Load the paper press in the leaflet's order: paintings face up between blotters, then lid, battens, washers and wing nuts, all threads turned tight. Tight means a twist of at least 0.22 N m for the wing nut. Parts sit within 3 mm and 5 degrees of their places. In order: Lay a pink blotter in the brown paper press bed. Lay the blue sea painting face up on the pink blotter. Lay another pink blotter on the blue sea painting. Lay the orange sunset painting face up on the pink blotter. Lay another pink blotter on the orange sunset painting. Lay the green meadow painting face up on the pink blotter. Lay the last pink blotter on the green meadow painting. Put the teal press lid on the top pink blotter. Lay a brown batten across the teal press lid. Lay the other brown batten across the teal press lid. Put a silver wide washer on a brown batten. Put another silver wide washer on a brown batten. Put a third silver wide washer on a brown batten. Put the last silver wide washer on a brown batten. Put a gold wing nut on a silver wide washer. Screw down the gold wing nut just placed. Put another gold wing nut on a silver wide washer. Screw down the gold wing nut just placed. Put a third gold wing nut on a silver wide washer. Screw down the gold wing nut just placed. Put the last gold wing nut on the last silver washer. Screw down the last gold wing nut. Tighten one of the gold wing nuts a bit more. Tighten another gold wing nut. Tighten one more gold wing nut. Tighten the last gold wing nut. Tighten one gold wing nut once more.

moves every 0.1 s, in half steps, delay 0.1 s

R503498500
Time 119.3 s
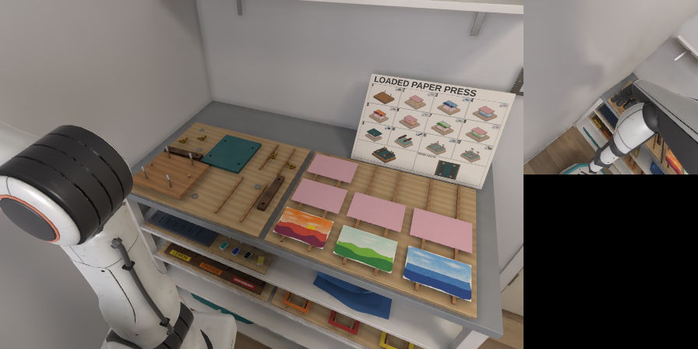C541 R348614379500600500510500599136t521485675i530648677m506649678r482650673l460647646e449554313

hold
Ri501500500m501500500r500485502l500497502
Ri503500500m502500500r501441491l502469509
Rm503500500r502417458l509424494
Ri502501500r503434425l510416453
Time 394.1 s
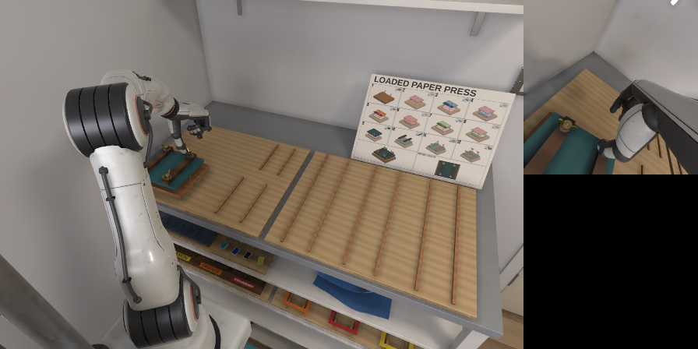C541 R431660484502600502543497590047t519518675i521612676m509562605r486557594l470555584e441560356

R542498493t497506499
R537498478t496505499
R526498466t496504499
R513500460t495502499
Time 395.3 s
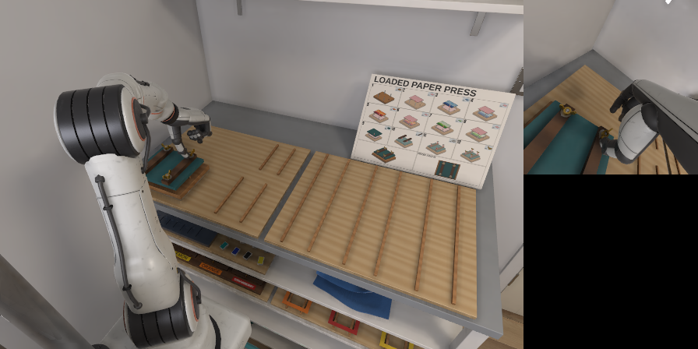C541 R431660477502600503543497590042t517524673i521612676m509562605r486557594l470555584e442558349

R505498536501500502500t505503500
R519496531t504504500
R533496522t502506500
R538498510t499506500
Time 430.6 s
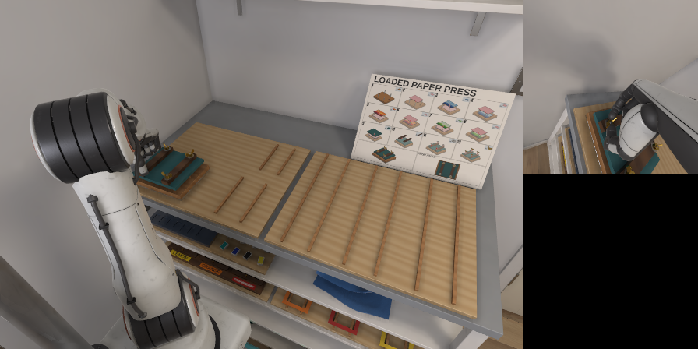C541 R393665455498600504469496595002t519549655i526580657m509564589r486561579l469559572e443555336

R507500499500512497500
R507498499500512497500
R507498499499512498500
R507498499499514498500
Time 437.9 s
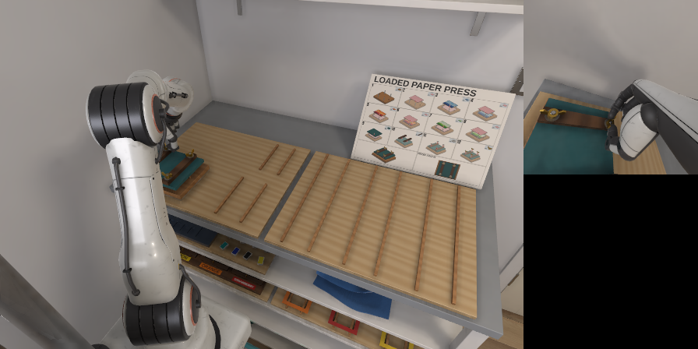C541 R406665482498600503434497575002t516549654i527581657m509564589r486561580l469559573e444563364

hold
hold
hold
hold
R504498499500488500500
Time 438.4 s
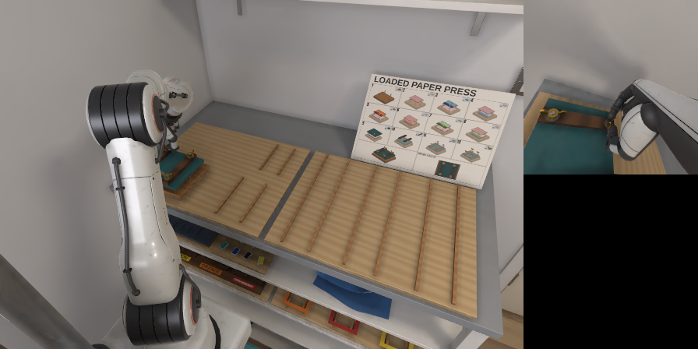C541 R406665482498600503433497574002t516549654i527580657m509564589r486561580l469559573e444563364

R504496499500472500500t508508497i500493496m500499502r500499501l500500501
R504496499498468501500t506501499i499502498m500499507r500498506l501498505
R504496499498470501500t505494500i498509499m500496512r500497511l501497510
R502496499500474503500t505493501i498510500m500498511r500498506l501498506
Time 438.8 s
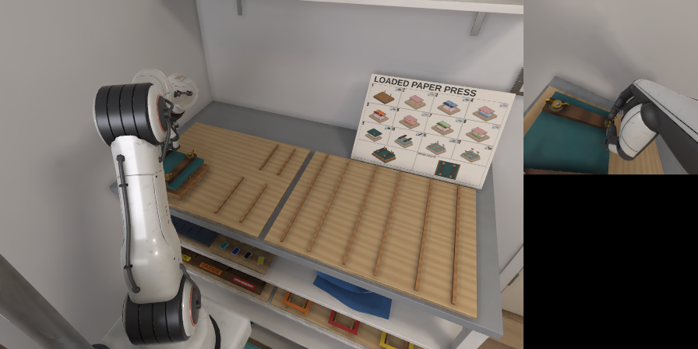C541 R406665482498600502421497561002t519549654i526581657m509563592r486560582l469558574e445566368

R502494499501482502500t505498501i499504501m500498506r500500503
R500480497500490500500t503496501i499505500m500500503r500500503l500500503
R503464492497500500500t500492500i499508500m500501502l500500502
R520452477498516501500t498486502i498513502r500500503l500500502
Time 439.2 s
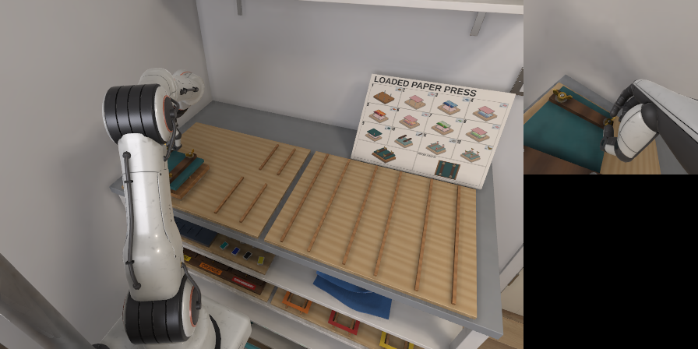C541 R407664483497600502413496549011t525543655i525590657m509560603r486558590l469556582e446568371

R540448460500532500500t494487509i498509507m500501501r500499502l501499502
R555448447499544498500t494491509i498505507
R562452440499550498500i499505507
R565454438499552498500t499500502i499504504
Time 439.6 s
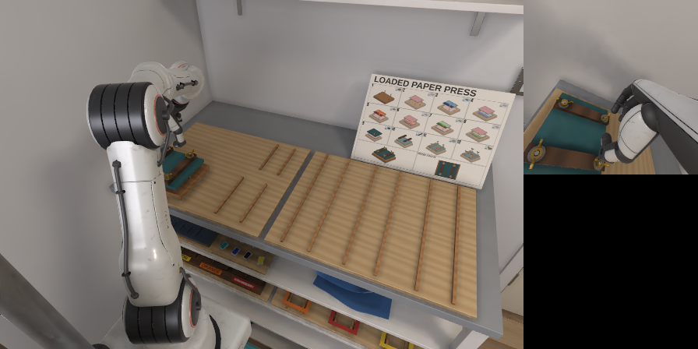C541 R414653476498600502425497567034t520527663i522603663m509562605r486557594l470555585e447560357

R565456438497552497500t500500501
R565456438497552497500
R565456438497550497500t502499501
R565456438497552497500
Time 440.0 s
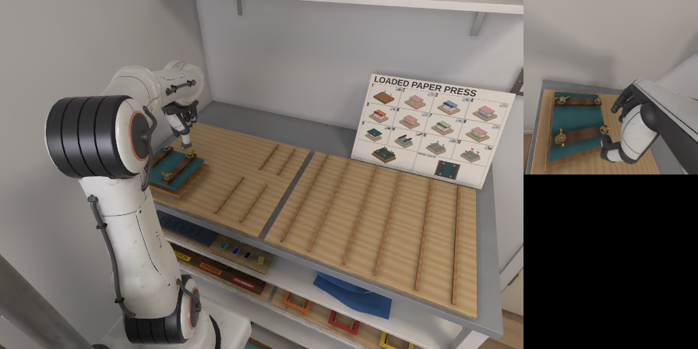C541 R428644463498600502458497591037t519527665i521607667m509562605r486557594l470555585e448554333

R564458439496550495500t502499500
R559462446496546495500
R550468457496538495500
R538476467496528498500
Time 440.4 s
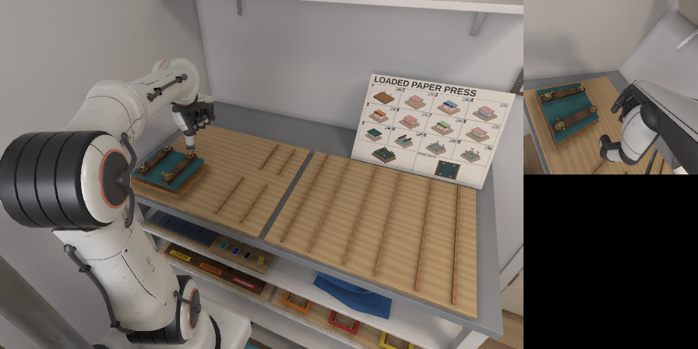C541 R442635450499600502494498600037t521526666i521607667m509562605r486557594l470555585e448554314

R524484479496518498500
R512492489497510497500
hold
hold
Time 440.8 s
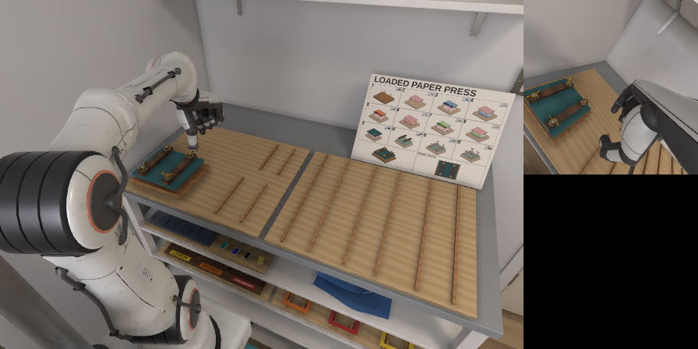C541 R447631445499600501510499599038t521526666i521607667m509562605r486557594l470555585e448555308

hold
hold
hold
hold
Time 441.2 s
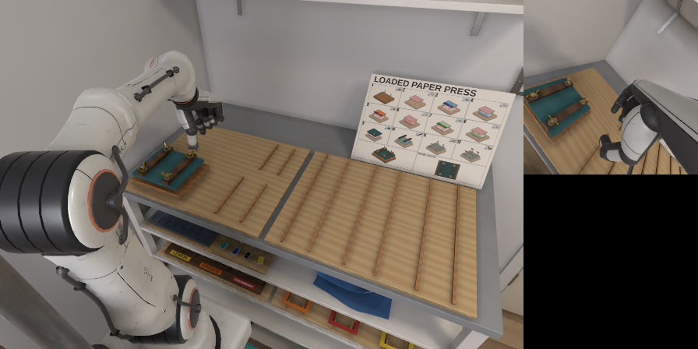C541 R448631445500600500510500599038t521526666i521607667m509562605r486557594l470555585e448555308

hold
hold
hold
hold
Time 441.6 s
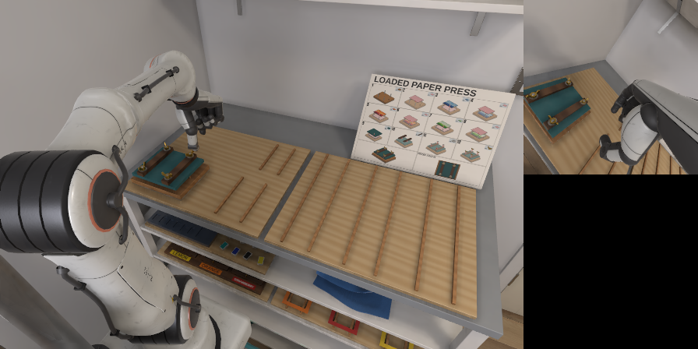C541 R448631445500600500510500599038t521526666i521607667m509562605r486557594l470555585e448555308

hold
hold
hold
hold
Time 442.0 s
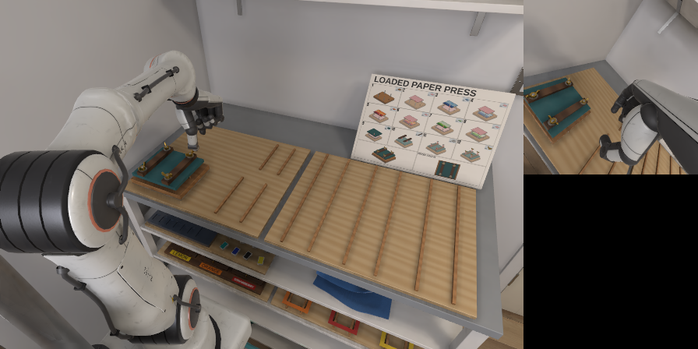C541 R448631445500600500510500599038t521526666i521607667m509562605r486557594l470555585e448555308

done
